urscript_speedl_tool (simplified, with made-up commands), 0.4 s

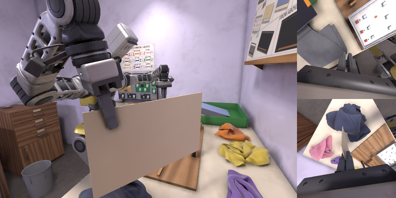R -80 102 282, 16 98 13, -53 -2 85, 2. L 111 207 1087, 0 100 1, -92 0 -39, 7. Base. Camera 401, -1 20 98, 100 4 0

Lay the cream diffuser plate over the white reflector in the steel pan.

right: speedl(in_tool([-0.063, 0.066, 0.008, 0.09, -0.01, -0.20]), a=5)
right: rq_move(255)
left: speedl(in_tool([0.000, 0.000, 0.000, 0.00, 0.00, 0.00]), a=5)
left: rq_move(235)
set_base([0.000, 0.000, 0.000])
